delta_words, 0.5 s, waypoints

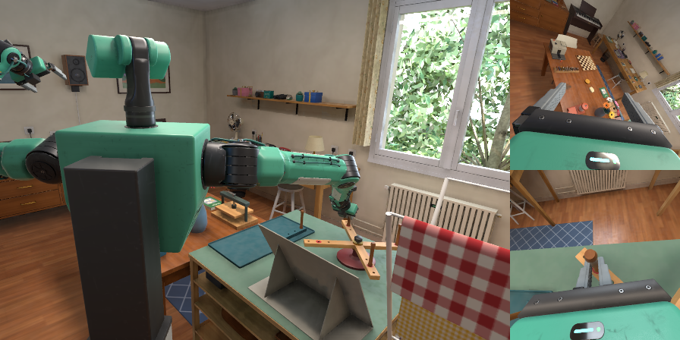R 488 648 1405, 45 71 53, 76 0 -65, 13. L -785 39 1218, 4 44 90, 90 -41 16, 110. Base. Camera 786, 1 29 96, 100 -3 0

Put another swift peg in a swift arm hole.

R down 1 cw 1 open 25 L right 1 B500500500
